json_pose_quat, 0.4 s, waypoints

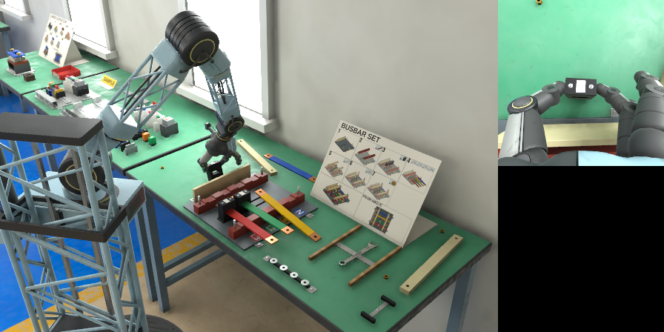R 556 -229 72, 30 37 -88, 78 -63 0, 52, tips 0 -39 176, 30 101 173, 0 36 178, -30 101 173. Base. Camera -1123 -823 1066, 84 23 -49, 24 -97 -4
{"arm": {"position": [0.556, -0.229, 0.072], "rotation": [0.104, -0.874, -0.418, -0.222], "gripper": 0.052, "thumb": [0.000, -0.039, 0.176], "index": [0.030, 0.101, 0.173], "middle": [0.000, 0.036, 0.178], "ring": [-0.030, 0.101, 0.173]}, "base": [0.000, 0.000, 0.000]}

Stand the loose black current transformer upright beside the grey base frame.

{"arm": {"position": [0.546, -0.242, 0.070], "rotation": [0.128, -0.861, -0.412, -0.268], "gripper": 0.038, "thumb": [0.000, -0.034, 0.175], "middle": [0.000, 0.028, 0.177], "ring": [-0.030, 0.102, 0.173]}}
